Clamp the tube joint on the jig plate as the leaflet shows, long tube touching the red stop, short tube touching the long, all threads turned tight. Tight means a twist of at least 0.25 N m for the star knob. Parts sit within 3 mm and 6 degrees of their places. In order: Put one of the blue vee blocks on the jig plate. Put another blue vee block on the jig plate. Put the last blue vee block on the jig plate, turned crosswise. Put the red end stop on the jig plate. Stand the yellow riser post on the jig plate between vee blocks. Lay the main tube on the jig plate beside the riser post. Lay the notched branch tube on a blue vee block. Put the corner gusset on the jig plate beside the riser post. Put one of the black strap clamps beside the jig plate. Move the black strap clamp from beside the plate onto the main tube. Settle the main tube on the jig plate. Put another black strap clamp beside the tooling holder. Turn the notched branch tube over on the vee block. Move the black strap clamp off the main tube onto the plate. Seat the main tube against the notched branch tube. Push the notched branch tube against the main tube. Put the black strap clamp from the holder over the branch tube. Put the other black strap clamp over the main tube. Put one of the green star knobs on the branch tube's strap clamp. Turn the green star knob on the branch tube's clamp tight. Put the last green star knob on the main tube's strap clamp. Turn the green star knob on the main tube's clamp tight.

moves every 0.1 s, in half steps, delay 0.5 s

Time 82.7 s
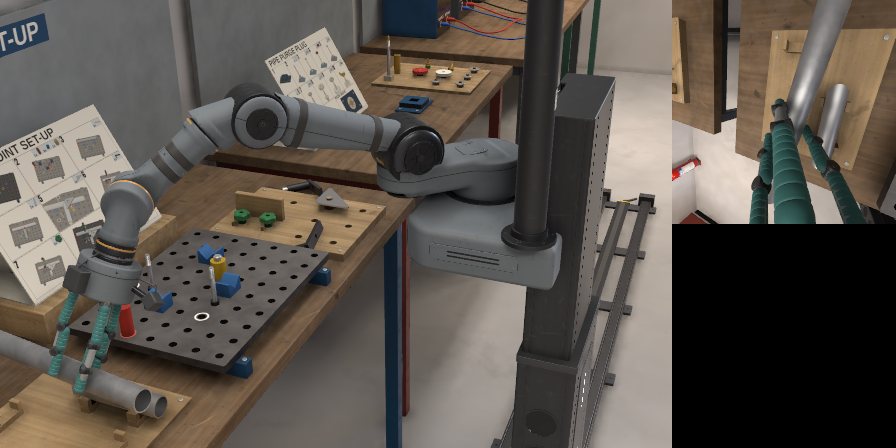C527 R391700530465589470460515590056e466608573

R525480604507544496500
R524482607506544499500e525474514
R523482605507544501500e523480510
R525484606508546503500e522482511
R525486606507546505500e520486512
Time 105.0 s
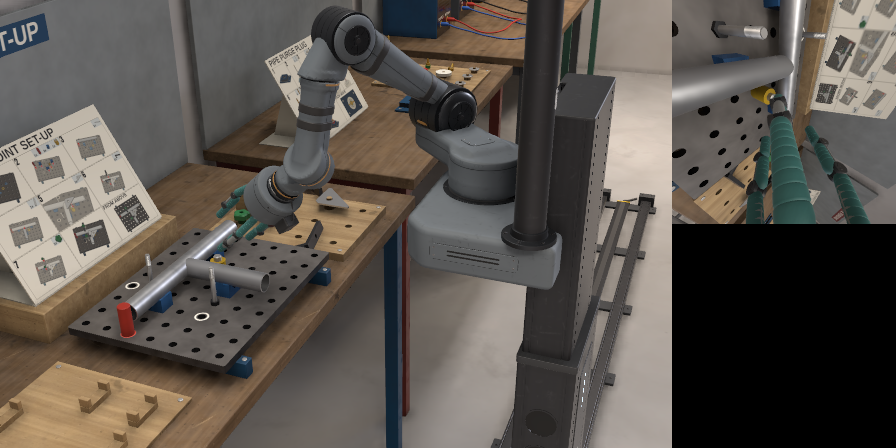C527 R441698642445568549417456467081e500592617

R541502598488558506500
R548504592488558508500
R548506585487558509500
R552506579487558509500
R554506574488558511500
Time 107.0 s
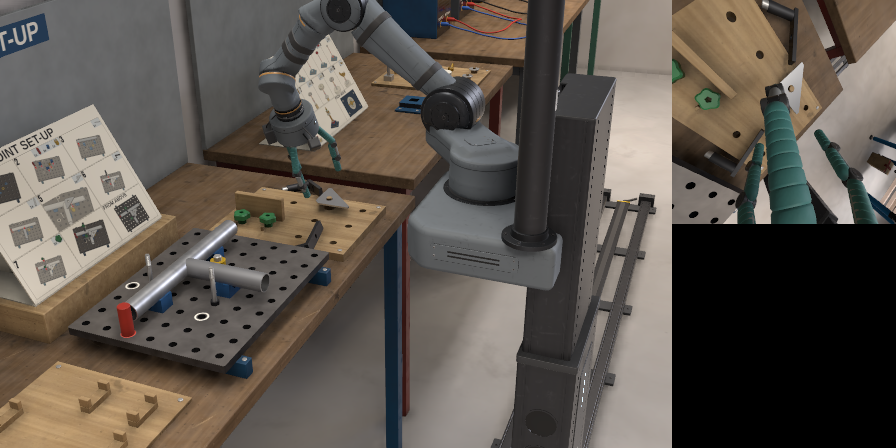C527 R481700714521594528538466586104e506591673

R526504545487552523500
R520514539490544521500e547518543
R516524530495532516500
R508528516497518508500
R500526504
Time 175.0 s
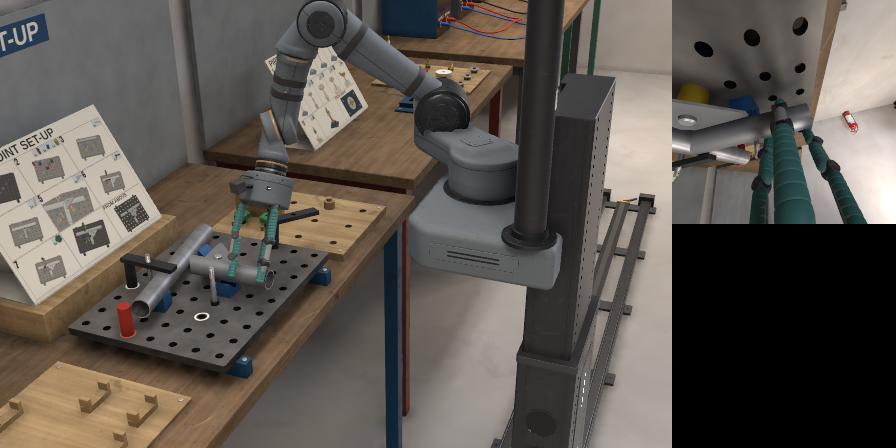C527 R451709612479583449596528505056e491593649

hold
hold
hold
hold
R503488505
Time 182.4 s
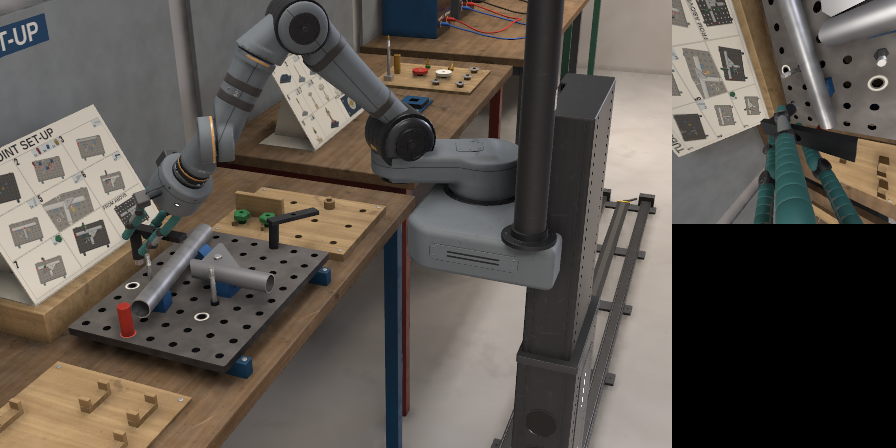C527 R405683599441576526580556518034e485581593

R525574458
R517562476497498499500
R509544491
R504528498
R502512499
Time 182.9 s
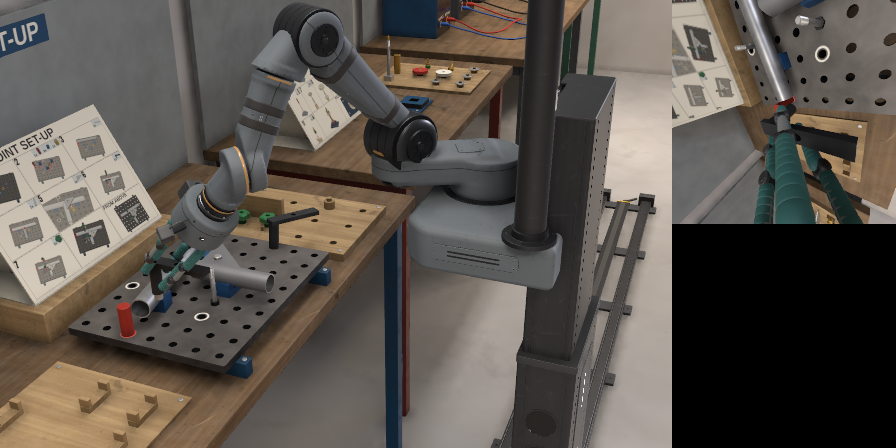C527 R418692575441576526581556519035e486587576

hold
hold
hold
hold
hold
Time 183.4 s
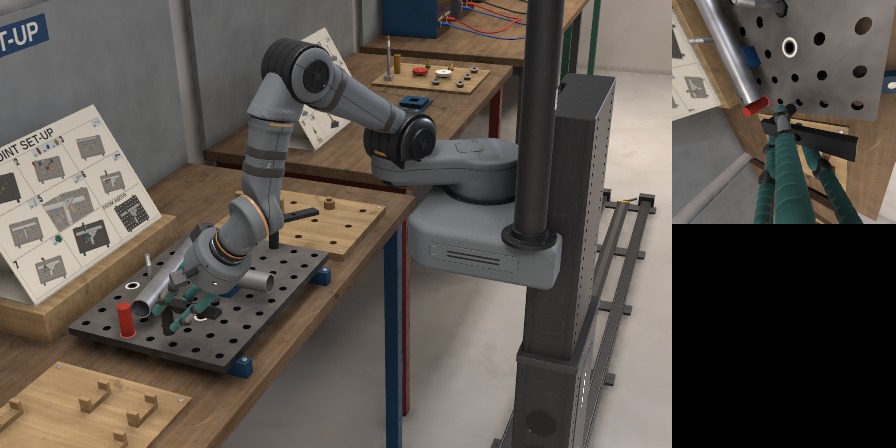C527 R421705571441577525581556519034e483595570

R504504500
R507510501502498499500
R504514500
R502512499
R502506499
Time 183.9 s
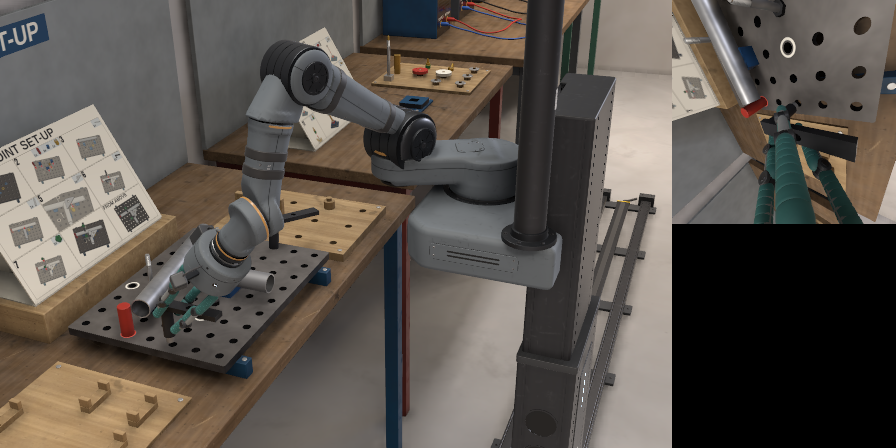C527 R421705571441577524581556519034e483595570

hold
hold
hold
R500502500
R500506500
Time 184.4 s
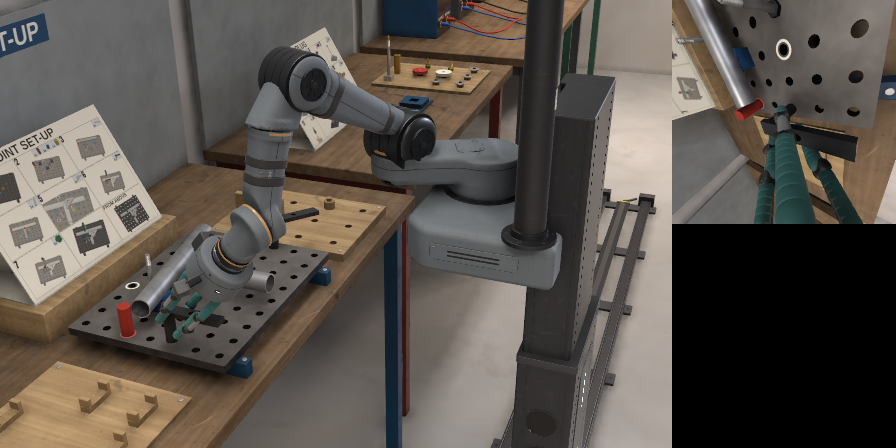C527 R422709571441577525581556520034e482597569

R500508500
R502508499501500502518
R502504499
hold
hold
hold
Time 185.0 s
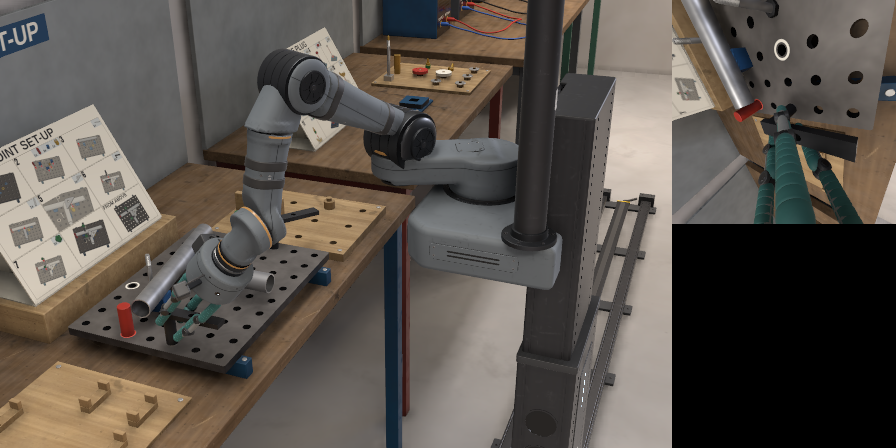C527 R421710571441577525581555520034e481598569

hold
R500500500
hold
hold
R507490496
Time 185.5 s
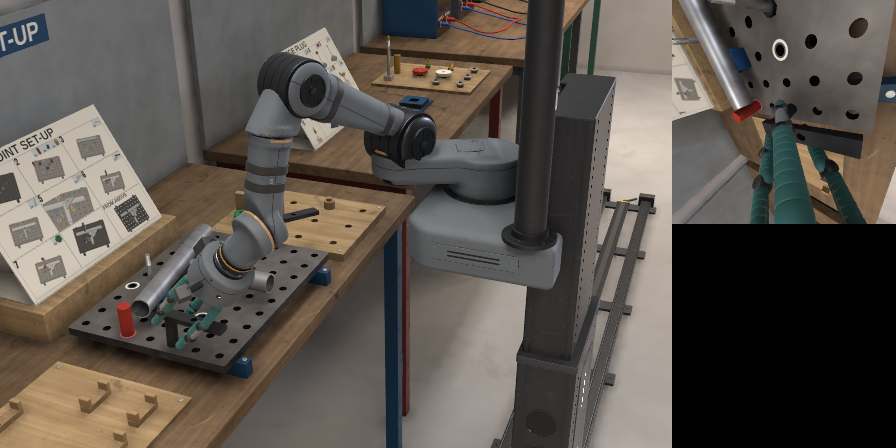C527 R422711571440576525580556520053e481599568

R518476491
R523456479497494499500
R518446466496488500500
R483446450494476501500
R448454434491464500508
R428456431492454502500
R428454434495448503510
R435458448499444503500
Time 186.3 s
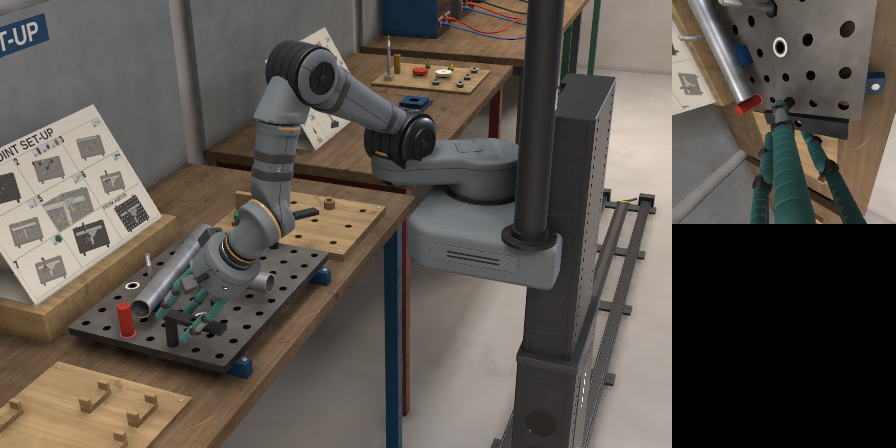C527 R425702566439577521579557523053e487592569

R444468461505442502500
R452478477511442503500
R459484490515444503500
R463488508520446503500
R469490518522446504500
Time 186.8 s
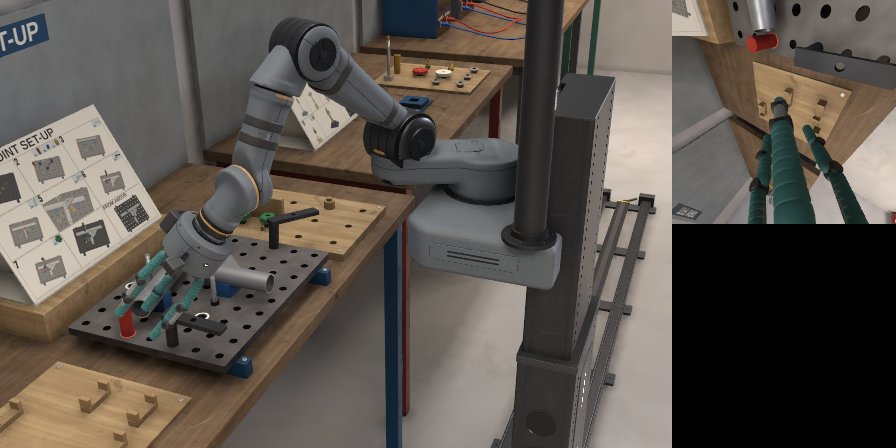C527 R410690549436576491563559551063e485587579

R472492533524448503500
R473492548526450502500
R478494561530450502500
R480496575533452503500
R483498590534456500500
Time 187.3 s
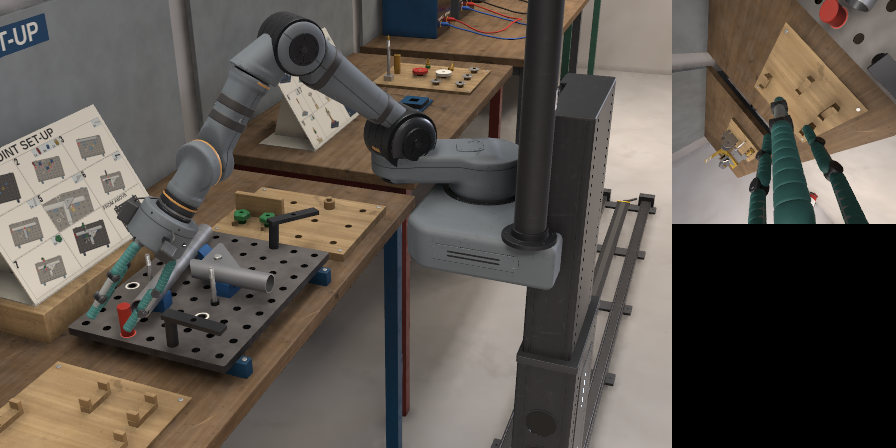C527 R400687547444578473527548583063e479588588

R486502604538460499500
R489504609537466497500
R493504609536470495500
R498504609535474493500
R502504609534476492500
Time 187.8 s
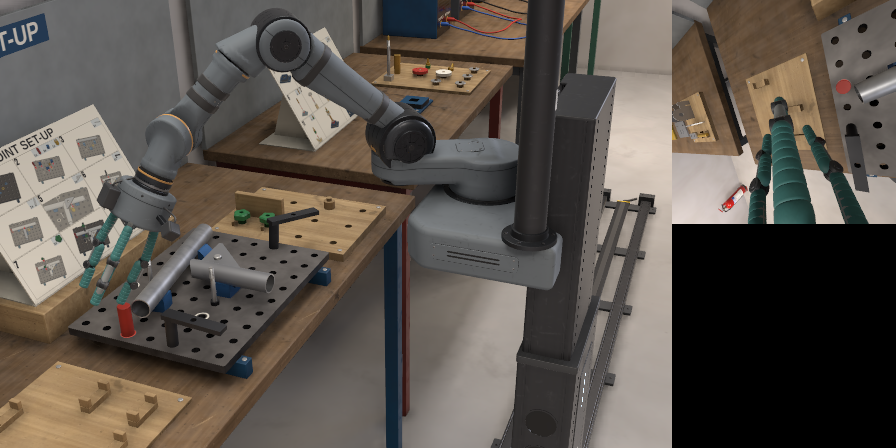C527 R394685565455585473484522596063e474589598

R505506610531480491500
R509508608531482491500
R513506608530484489500
R518506605528486485500
R525510604528488484500
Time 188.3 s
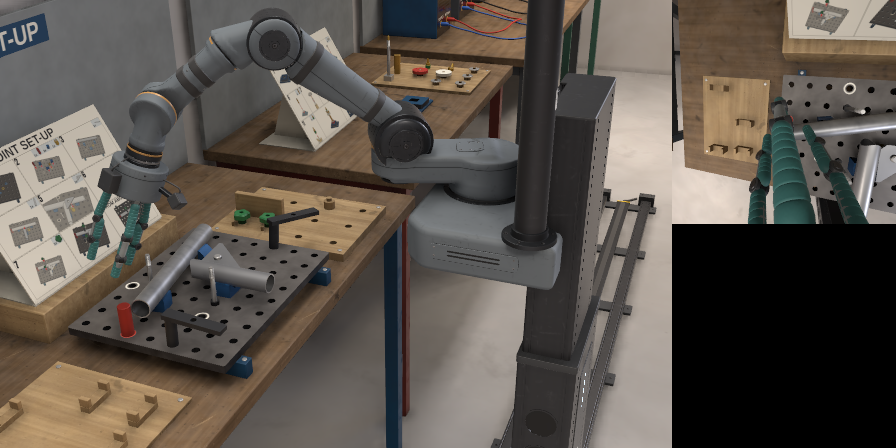C527 R392686594465593491457493590063e471591608

R529514604528488481500
R536516601527490477500
R541516598524492476500
R546516598524492476500
R549516599523492475500
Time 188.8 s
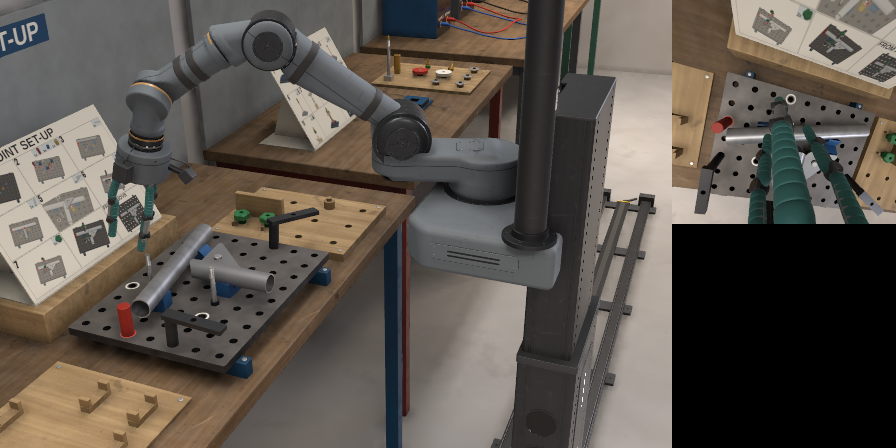C527 R396688624476596511442477578063e469594616

R550516593522492473500
R550516589520494474500
R542524573517496480500
R530530554511498486500
R517532532507498492500
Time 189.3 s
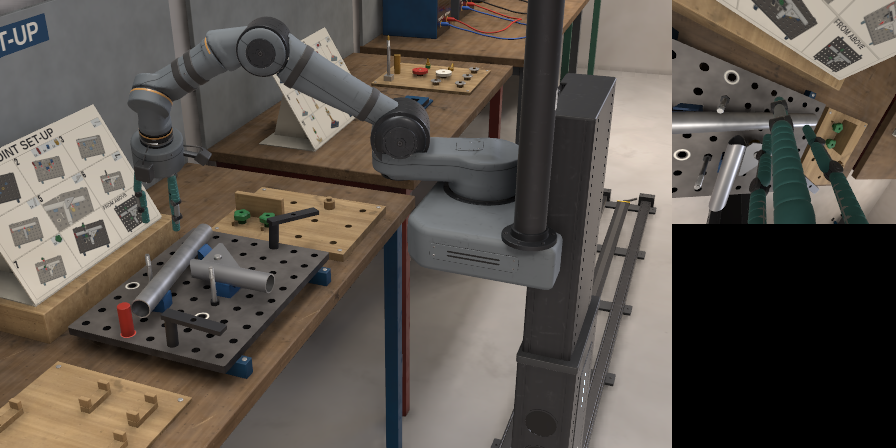C527 R407692651495595531430474566063e466599623

R506526515
R502514504
hold
hold
hold
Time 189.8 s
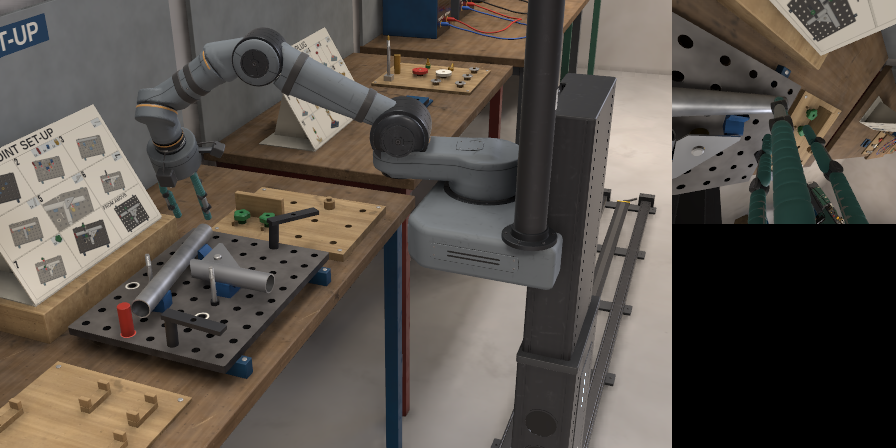C527 R417699669508590543423478560063e463605629

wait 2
R499514503
R498530505498498501500
R498542510
R500548513498498501500
R501542515
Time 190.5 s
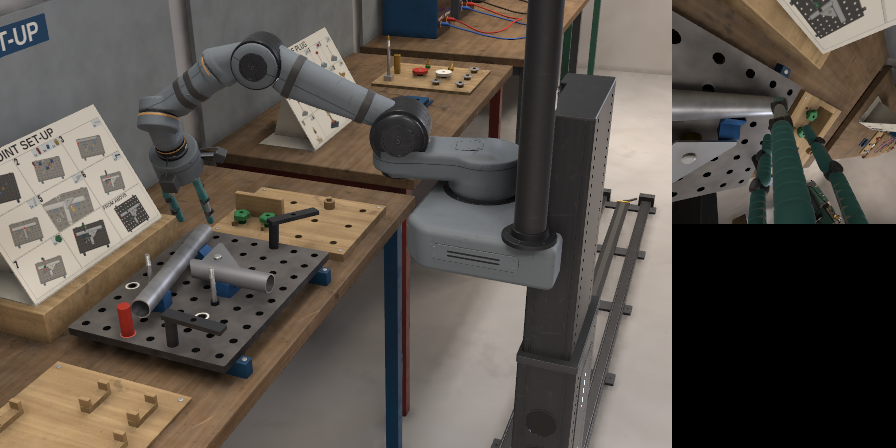C527 R417700669508590543423478560063e462606629

R501534515
R501524511
R501516506500498500500
R502508504
hold
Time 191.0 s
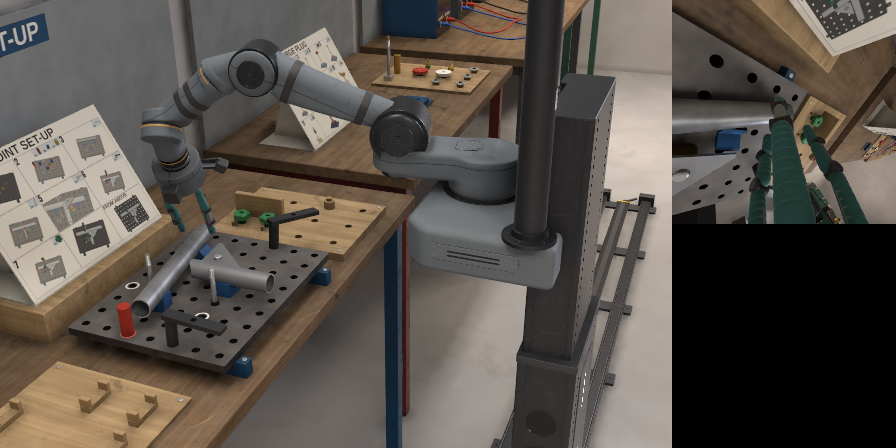C527 R417710672508590543423479559063e460612632

hold
R498500501500500500472
hold
R500500500
hold
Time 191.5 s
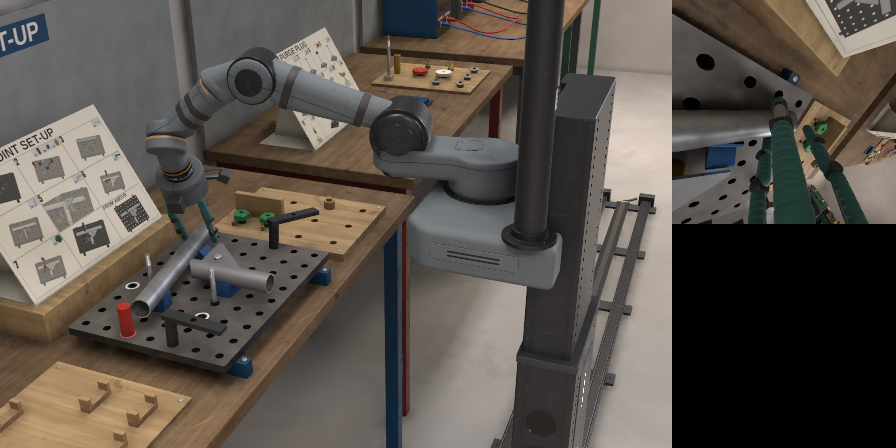C527 R417715674507590543422479559063e460614633

hold
hold
hold
hold
R499498498
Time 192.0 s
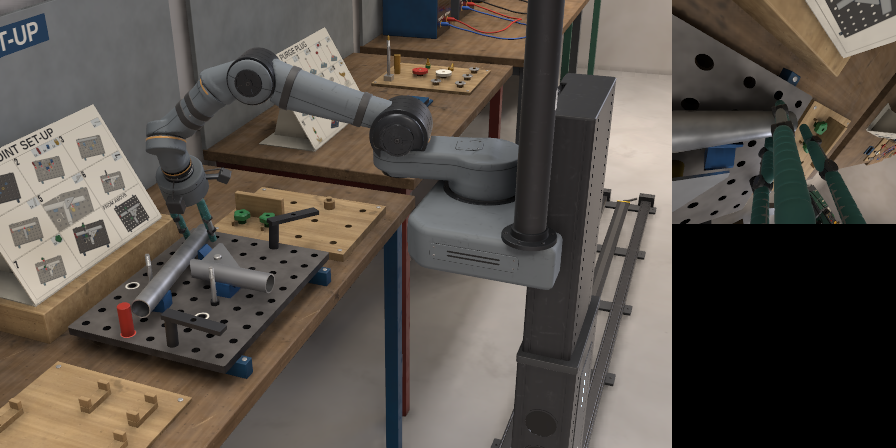C527 R417715674507590543422479559047e460614633

R496490500503500501500
R494482501506498499500
R496476500511500499500
R497472499511500499500
R505472497511502499500
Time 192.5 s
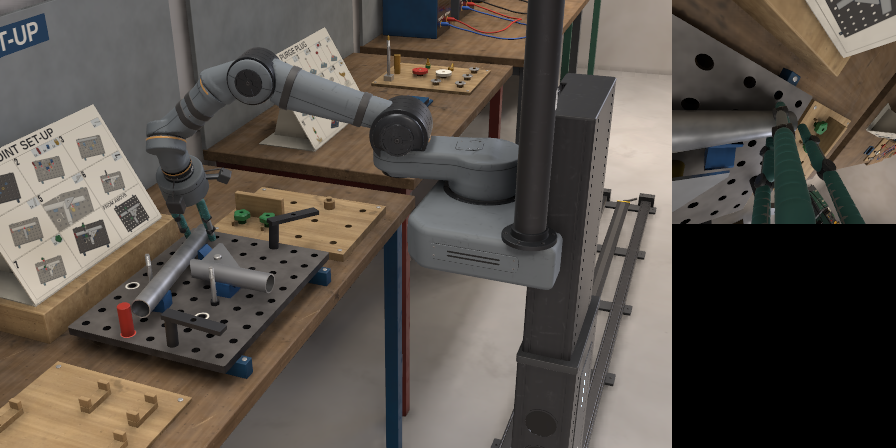C527 R417715674507590543422479559046e460614633

R512474496510506497500
R517476494508508498500
R520480494506508499500
R523486493504510498500
R525490492502512499500
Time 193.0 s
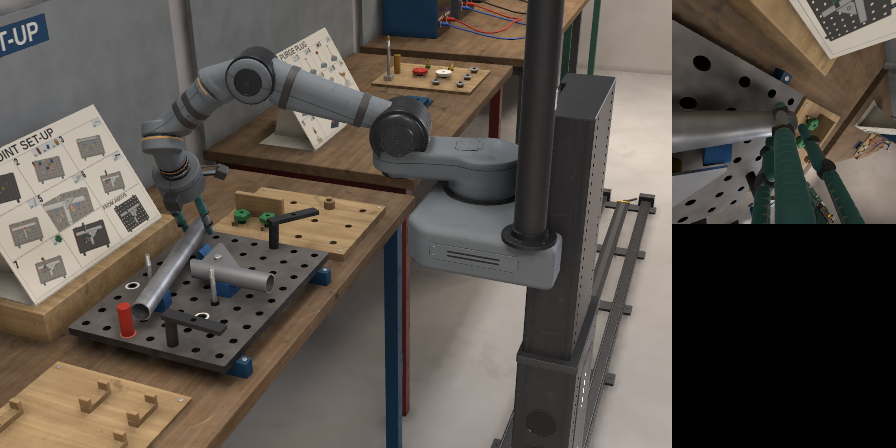C527 R416709674508586550422474557046e460612629

R528496492502512499500
R529498492500512500500
R527500491499512498500
R527502491497512499500
R523504493497510499500
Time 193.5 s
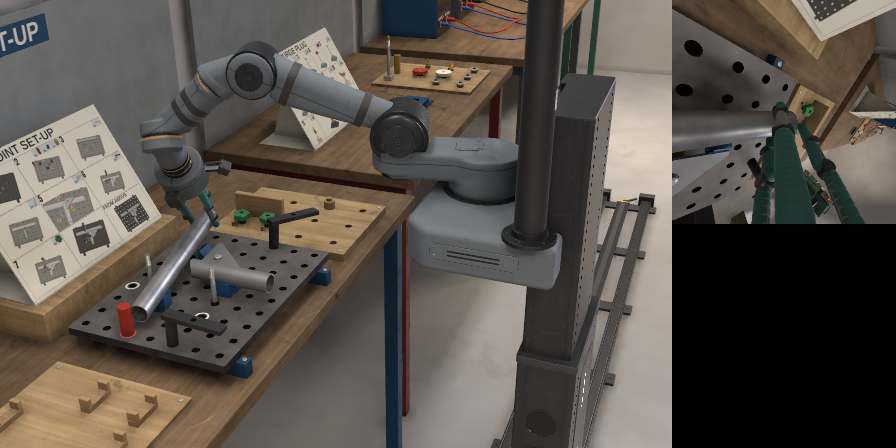C527 R422705672513583554426472561046e460609627

R518504495498508501500
R512502496
R504500498500502500500
hold
R500498500
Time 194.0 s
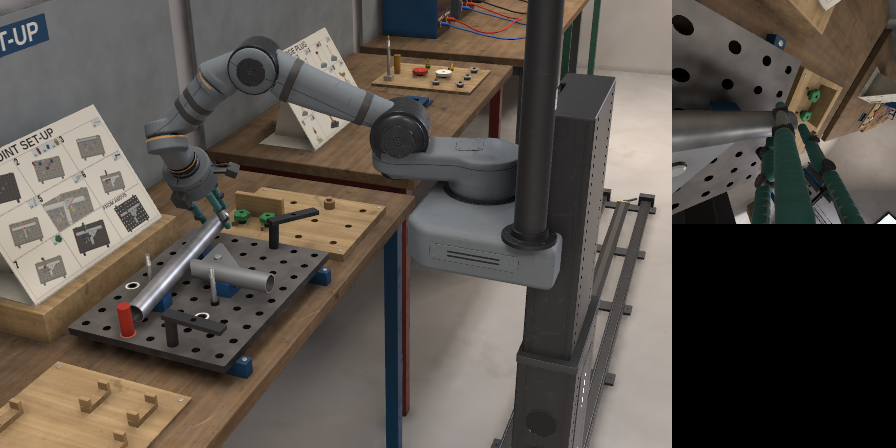C527 R429705670519584551433473569046e461607626

hold
hold
R504504498498502501500
R505510497496504502500
R505512497495504503500
R505512497495504503500
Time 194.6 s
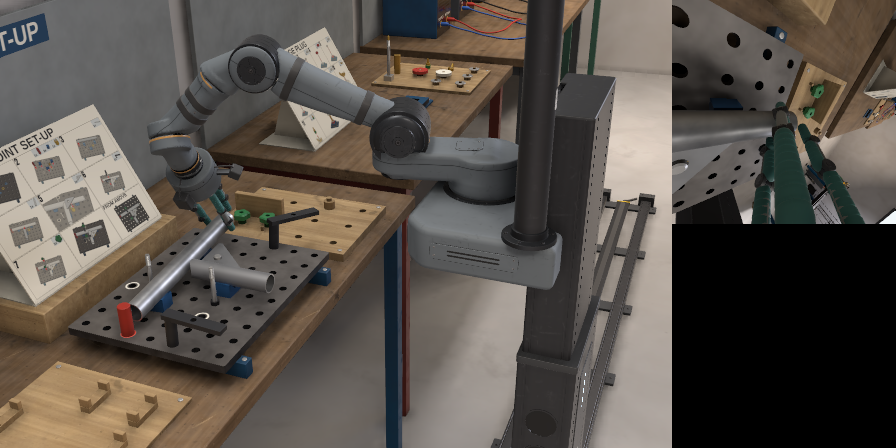C527 R430706670520584551434473570046e462607627

R507512496495504503500
R507510496496504502500
R502506495
R498504492498502501500
R495502491
R495500491
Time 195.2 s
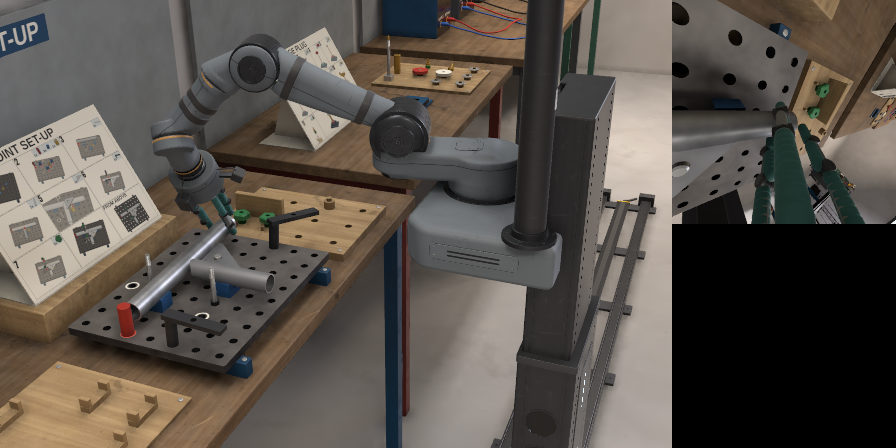C527 R431709669519586547437474573046e462607628

hold
R497500495
hold
hold
R497500495
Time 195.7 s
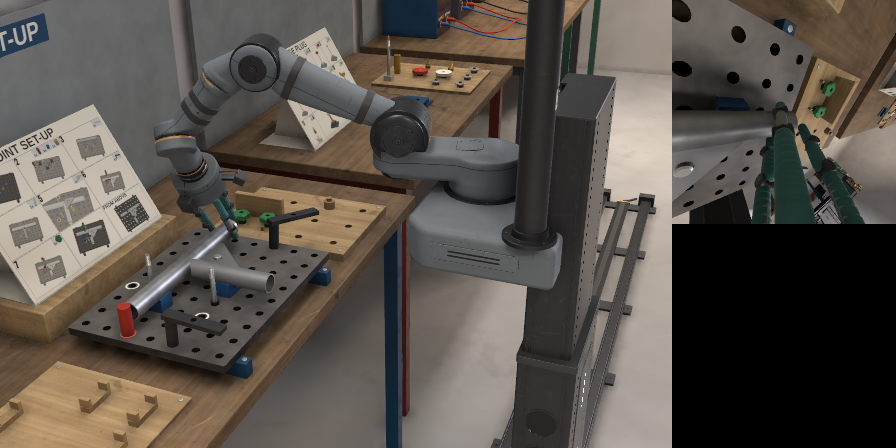C527 R432710668520587545438475574046e462607628

R496500493
hold
hold
hold
R497502495500500500517
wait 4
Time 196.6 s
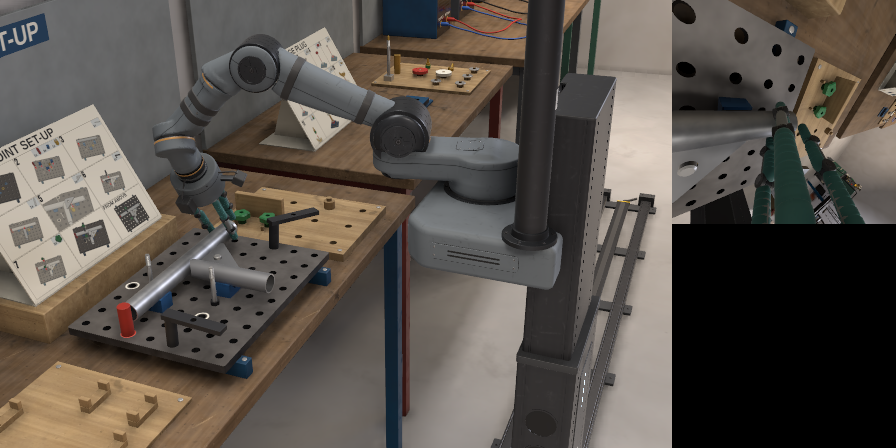C527 R432710668519587545438475574046e462607628

hold
R500500500
hold
hold
hold
